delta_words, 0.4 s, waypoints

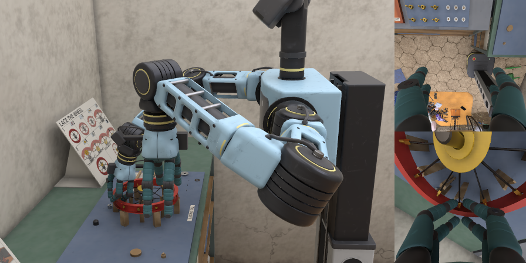R -269 590 1210, -30 95 10, 48 25 -84, 7, tips 19 -12 130, 19 12 130, -19 10 130, -19 -9 129. L -71 350 725, 0 100 0, 8 0 100, 112, tips 19 66 131, 19 -66 131, -19 -66 131, -19 66 131. Base. Camera 683, -1 30 95, 100 2 0

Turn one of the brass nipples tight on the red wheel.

R left 8 down 3 away 14 tipnear 42 cw 15 tipright 20 open 3t500498501i500501501m500503501r500497501 L away 1 tipaway 0
